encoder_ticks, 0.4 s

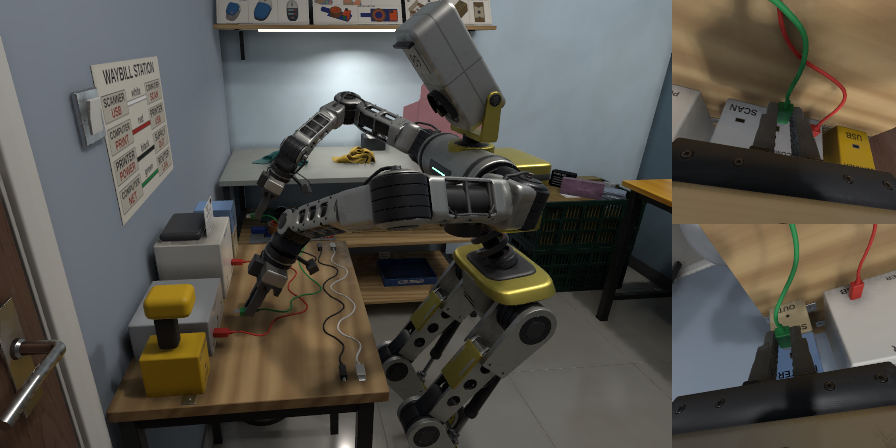R joints 118 50 -124 108 -106 62 -107, 528 -254 129, 49 -9 -87, 18 98 0, 16. L joints 105 24 -123 94 -110 54 -100, 562 107 54, 50 0 -87, 0 100 0, 16. Torso joints 326. Base. Camera 535 922 584, -18 -90 -39, -98 19 0
3388,2616,642,3277,840,2755,830,16,3239,2322,654,3115,795,2659,913,16,326,0,0,2048

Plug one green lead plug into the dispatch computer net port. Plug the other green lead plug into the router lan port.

3370,2616,648,3236,859,2714,734,0,3220,2322,654,3076,806,2615,831,0,326,0,0,2048
